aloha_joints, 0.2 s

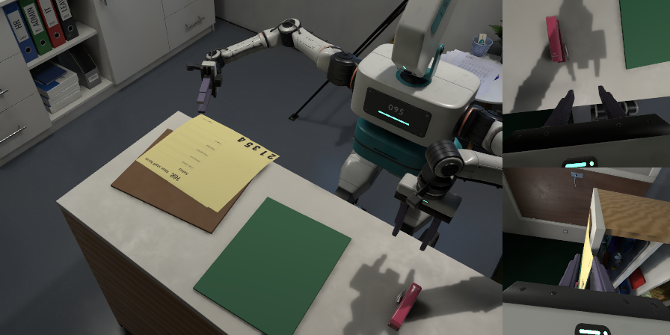R joints 99 115 -113 79 3 67 -15, 382 -578 12, 85 52 -3, -2 -1 -100, 30. L joints 117 41 -91 87 -73 105 -129, 489 229 78, 7 0 -100, 5 -100 0, 60. Torso joints 99. Base. Camera 1230 355 1026, -52 -44 -73, -63 77 -1
[2.048, 0.717, -1.583, 1.515, -1.274, 1.837, -2.254, 0.47, 1.731, 2.011, -1.967, 1.379, 0.060, 1.174, -0.268, 0.24, 0.099, 0.000, 0.000, 0.000]

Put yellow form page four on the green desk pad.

[2.048, 0.717, -1.583, 1.516, -1.274, 1.836, -2.254, 0.47, 1.772, 1.970, -2.049, 1.401, 0.115, 1.116, -0.333, 0.24, 0.099, 0.000, 0.000, 0.000]
